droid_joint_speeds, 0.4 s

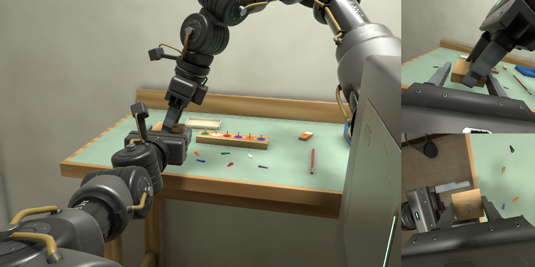R joints -24 124 33 127 -61 10 -35, 463 -404 941, 34 3 -94, 11 -99 0, 59. L joints 75 -19 -96 69 7 -3 -103, 465 -405 931, 10 -99 0, -99 -10 0, 76. Torso joints 571. Camera 204 319 1193, 24 -92 -32, -96 -26 3

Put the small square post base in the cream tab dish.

[0.03, -0.04, -0.03, -0.04, -0.02, 0.02, -0.08, 0.57, 0.00, 0.09, 0.00, 0.14, 0.01, -0.05, -0.01, 0.18, 0.000]
